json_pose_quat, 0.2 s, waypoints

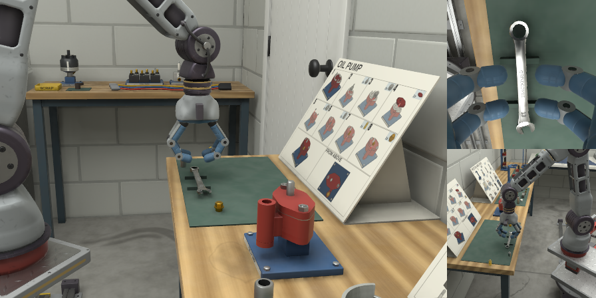R 643 -241 47, 1 0 -100, 58 -82 0, 24, tips 19 -20 131, 18 20 131, -18 20 131, -18 -21 130. Camera -215 -723 343, 87 42 -26, 44 -90 2
{"arm": {"position": [0.643, -0.241, 0.047], "rotation": [0.000, -0.953, -0.303, -0.003], "gripper": 0.024, "thumb": [0.019, -0.020, 0.131], "index": [0.018, 0.020, 0.131], "middle": [-0.018, 0.020, 0.131], "ring": [-0.018, -0.021, 0.130]}}

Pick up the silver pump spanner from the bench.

{"arm": {"position": [0.626, -0.255, 0.012], "rotation": [-0.003, -0.953, -0.304, -0.003], "gripper": 0.022, "thumb": [0.019, -0.019, 0.130], "index": [0.018, 0.019, 0.131], "middle": [-0.018, 0.019, 0.131], "ring": [-0.018, -0.019, 0.131]}}
